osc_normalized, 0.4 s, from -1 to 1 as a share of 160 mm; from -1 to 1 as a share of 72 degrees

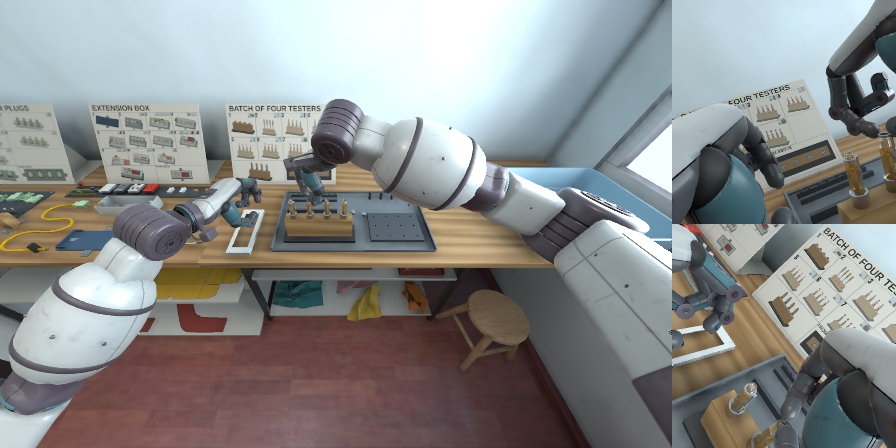R 722 72 155, 0 1 -100, 87 49 0, 0, tips 24 42 133, 27 70 136, 9 55 78. L 703 218 134, 45 -39 -80, -85 7 -51, 10, tips 24 -36 133, 26 -80 135, 9 -54 92. Base. Head 0 45. Camera 232 0 545, 71 0 -71, 0 -100 0

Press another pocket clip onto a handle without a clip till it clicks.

[-0.002, 0.006, -0.013, 0.000, 0.000, 0.000, 1.00, 0.001, 0.020, -0.008, 0.001, -0.018, -0.009, 0.000, 0.000, 0.000, 0.000, 0.000, 0.000, 0.000, 0.000, 0.000, 0.82, 0.000, 0.000, 0.000, 0.000, 0.000, 0.000, 0.000, 0.000, 0.000, 0.000, 0.000, 0.000, 0.000, 0.000]
